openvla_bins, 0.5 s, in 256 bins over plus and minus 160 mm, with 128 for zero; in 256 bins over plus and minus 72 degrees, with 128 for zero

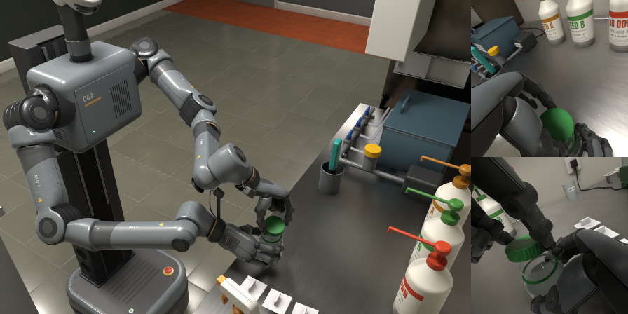R 90 226 1091, 75 15 65, 50 52 -70, 56, tips 18 11 124, 27 84 125, 6 83 124, -15 79 121. L 103 167 1054, 10 91 40, -89 26 -37, 33, tips 17 -8 124, 26 -72 125, 6 -45 63, -14 -43 57. Camera 883, 0 -80 -60

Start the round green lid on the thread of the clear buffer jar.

128 128 128 128 128 128 109 128 128 128 128 128 128 128 128 128 128 128 128 126 134 134 132 127 129 47 128 128 128 128 128 128 128 128 128 128 128 128
